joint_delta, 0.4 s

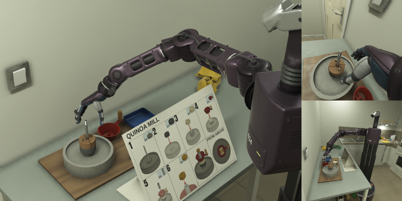R joints 77 73 -107 66 125 -24 -2, 522 -475 161, 11 35 -93, 94 -33 -1, 72, tips 13 -3 104, 17 82 105, 3 82 105, -10 82 102, -23 82 89. Torso joints 827. Base. Camera 577 884 1175, -16 -81 -57, -98 19 1

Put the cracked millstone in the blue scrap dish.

R436480586454619453356501t500500500i500500500m500500500r500500500l500501500 B500500500
